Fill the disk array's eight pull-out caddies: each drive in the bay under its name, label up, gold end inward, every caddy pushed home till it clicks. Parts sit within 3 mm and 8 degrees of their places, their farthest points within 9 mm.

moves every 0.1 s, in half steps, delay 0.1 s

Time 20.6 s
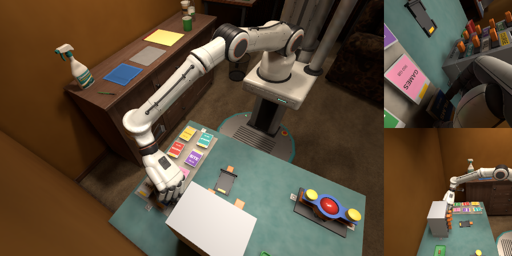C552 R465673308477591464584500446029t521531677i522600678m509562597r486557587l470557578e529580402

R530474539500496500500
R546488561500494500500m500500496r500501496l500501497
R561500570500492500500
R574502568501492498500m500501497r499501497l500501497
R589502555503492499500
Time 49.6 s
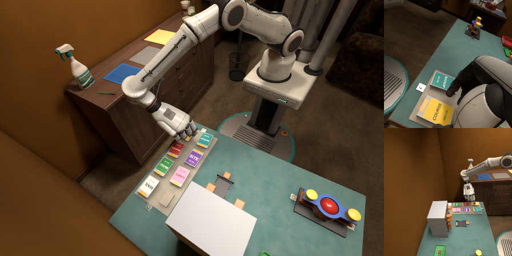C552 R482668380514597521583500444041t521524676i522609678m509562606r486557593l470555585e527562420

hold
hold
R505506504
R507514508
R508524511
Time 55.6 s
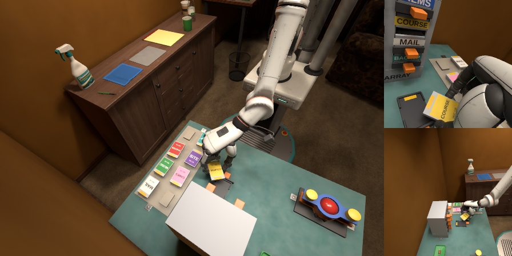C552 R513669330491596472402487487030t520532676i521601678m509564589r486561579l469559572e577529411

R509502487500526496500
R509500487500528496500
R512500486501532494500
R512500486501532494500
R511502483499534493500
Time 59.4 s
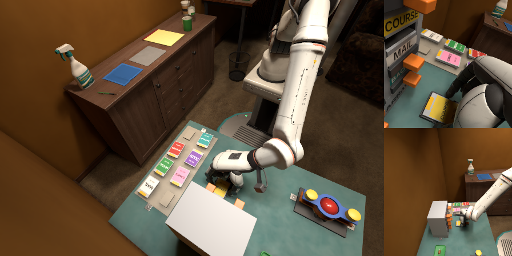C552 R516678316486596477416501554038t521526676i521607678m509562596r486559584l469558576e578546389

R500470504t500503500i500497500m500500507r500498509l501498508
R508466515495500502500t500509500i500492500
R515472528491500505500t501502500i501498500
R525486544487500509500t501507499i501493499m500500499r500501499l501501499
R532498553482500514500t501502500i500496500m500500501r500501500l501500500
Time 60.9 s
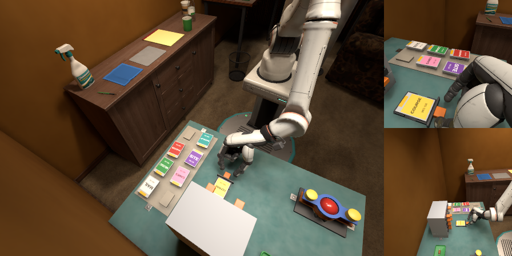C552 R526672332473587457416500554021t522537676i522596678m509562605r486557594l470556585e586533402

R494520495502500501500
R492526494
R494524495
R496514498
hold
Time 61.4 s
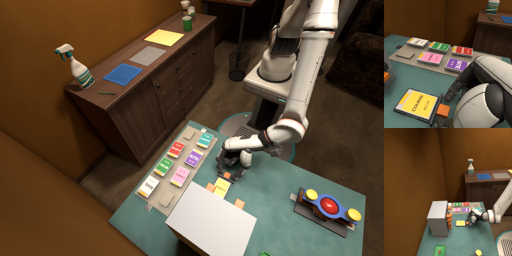C552 R525678330473587458416500554021t522537676i522596678m509562605r486557594l470556585e585537397

hold
Rt499503501i500496500
Rt499505501i500494500
Rt499505500
Rt499507500i500494500
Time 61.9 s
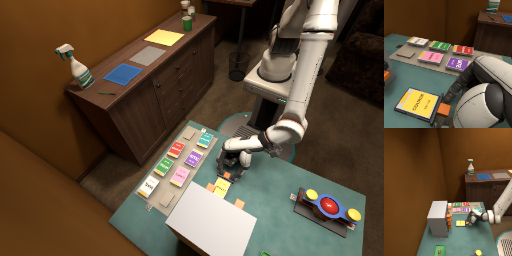C552 R525678330473587458415500553017t522539677i522592678m509562605r486557594l470556585e585537397

Rt499507499i500494500
Ri500494500
Rt499506499i501493499
Rt499506498i501494498m500500499r500500499l501500499
Rt500516496i502485495m500500496r500500496l501500496
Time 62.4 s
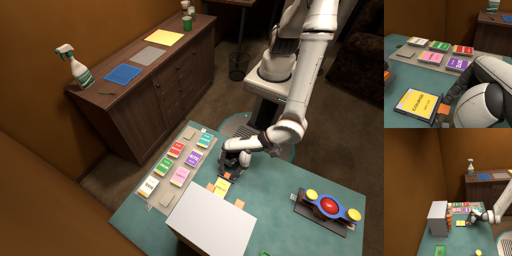C552 R525678330473587458416500554008t523544677i522585679m509562605r486557594l470556585e585537397

Rt501524492i504477491m500499495
R499498502499500502500t501526491i504476491m500500495r500500496l501500496
R501488503496500503500t501526491i504476491m500500495r500500496l501501496
R500472504494498504500t501519495i503482494m500500496r500500496
R496450505494494504500t501512497i502489497m500500496r499501496l500501497
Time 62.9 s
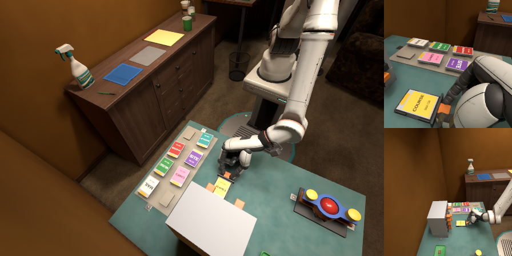C552 R525677330472586457415500553006t522546676i522585678m509562599r486557588l471556579e585537397

R490434506494490504500m500500496r499501496l500501497
R484420505494484504500t501515496i502486496m500500496r500501496l500501497
R479412507494480504500t501517495i502483494m500500496r500501496l500501497
R477408506494478504500t502520494i503480493m500500496r500501497l500501497
R479416505495480502500t502522493i504478492m500501496r499501497
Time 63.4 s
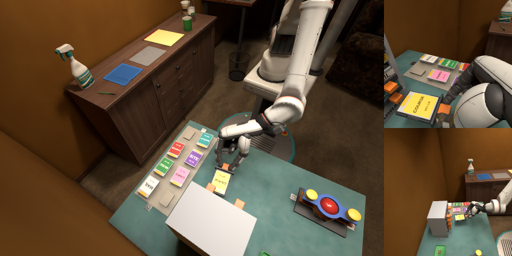C552 R521657330476582448409500541007t522545677i522585678m509562593r486558582l470558575e586527413

R479432492497486501500t502525492i504476491r499502498l500501498
R481448480497490501500t502526492i504475491m500501498
R485468472t503526492r500502499
R490484479
R495494487
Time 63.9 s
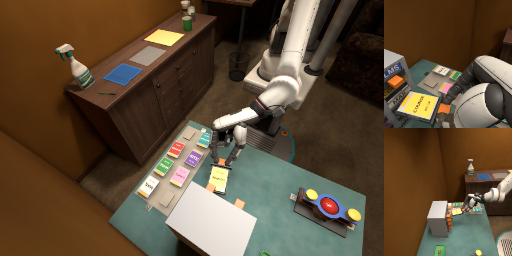C552 R517643326482581445405500531007t522546677i522585678m510564589r486560579l469559572e587522425

hold
hold
R501496503
R500496500
R491496491499500502500
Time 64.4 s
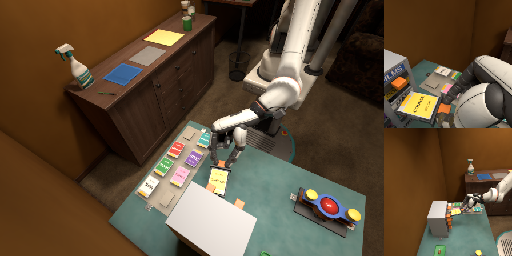C552 R516642324481581444405500532007t522546677i522585678m510564589r486561579l469559572e587522424

R483494480498500504500
R484494483499506502500
R490496488499512502500
R497498492500518500500
R499498488500520500500
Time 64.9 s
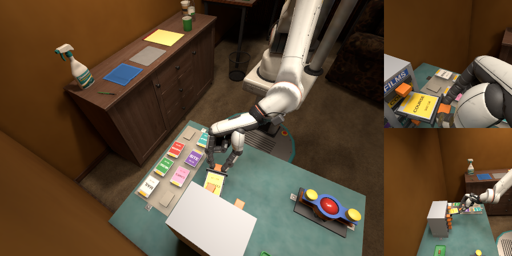C552 R513642320477581445407498537007t522546677i522585678m510564589r486561579l469559572e586524420

R501498480498520499500
R502498470497518501500
R499498457500518500500
R493500447500516500500
R478500445500510500500
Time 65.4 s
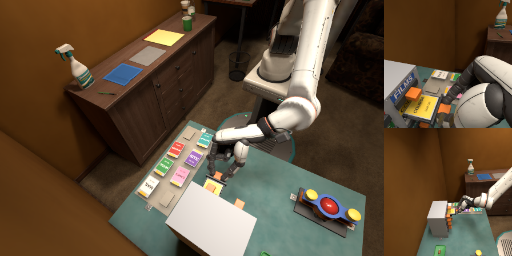C552 R512642310467581451416499554007t522546677i522585678m510564589r486561579l469559572e585530407

R467498444
R470496456
R479498470
R485496481
R487496485
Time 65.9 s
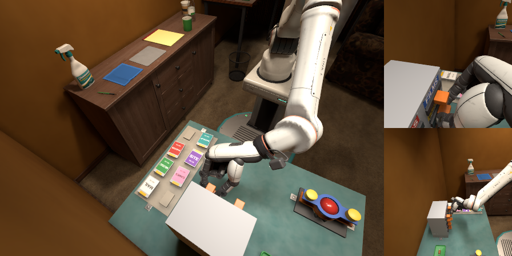C552 R506643300466581452417499556007t522546677i522585678m510564589r486561579l469559572e582536399

R488496483
R487496480t503525491
R486496482
hold
R493496492
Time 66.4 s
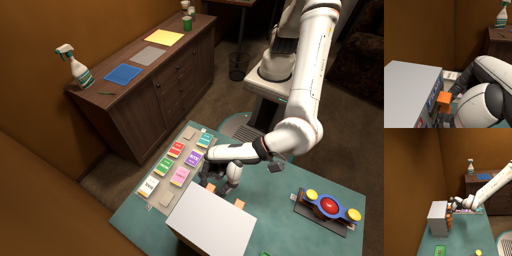C552 R505643299467582453417499556007t520546676i522585678m510564589r486561579l469559572e581538398

R498498499t503519494i503481493
R499498502t501506498i501493498
Rt500499500i500501500
Rt500499500i500501500
Rt500499500i500502500
Rt500498500i500502500
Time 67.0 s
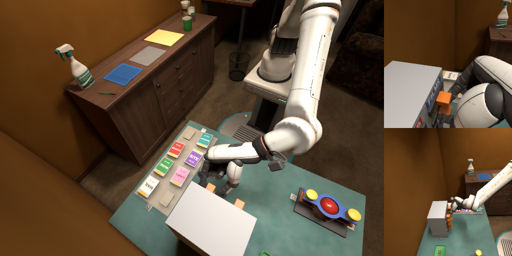C552 R505643299466581452417499556010t520544676i522587678m510564589r486561579l469559572e581537398

Rt500494500i499507500m500499502r500499502l500499502
Rt501492500i499510500m500500503r500496504
Rt501492500i499510500m499498510r500497509l501497507
Rt502494501i499508500m499499507r500499506l501499504
R500498504t503493501i500506500m499499510r500500504l501498508
R505498512t504494501m500500507r500500503l501499506
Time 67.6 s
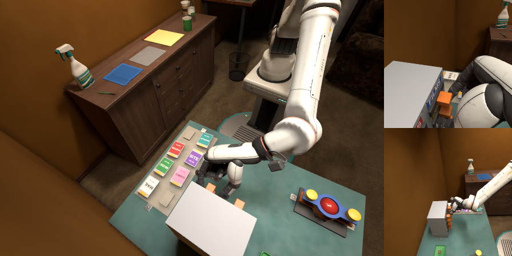C552 R505643299466581452417499556021t519537676i521597678m509562597r486557587l469557578e581537398

R511498519i500499500m500500507
R516504526501500498500t501501500i500496500r500500503
R515514528504498497500t499504500i500495500r500500503l500500501
R510534521507498495500t499505500r500500503
R503546508511498492500
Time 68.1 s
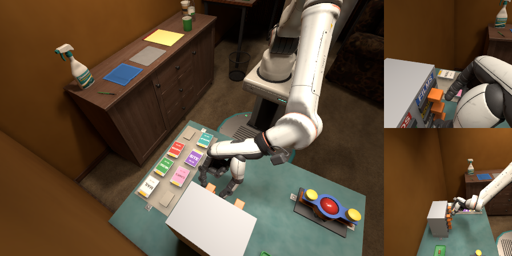C552 R508644303467581452416499555025t522533677i521598678m509561605r486557591l470556584e583535401

R499540502511498492500
R499526502507498495500r500500501
R500510504
hold
hold
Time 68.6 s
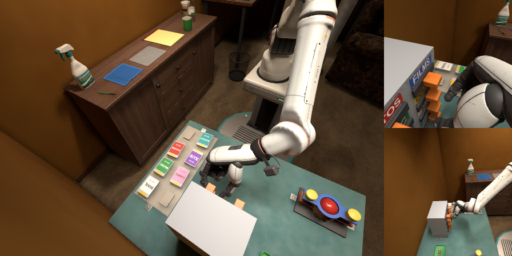C552 R509653305472586457416500554021t522537677i521597678m509561605r486557594l469556584e581538397

R499498502
R498498499
R493500492501500498500
R488500483
R486500480
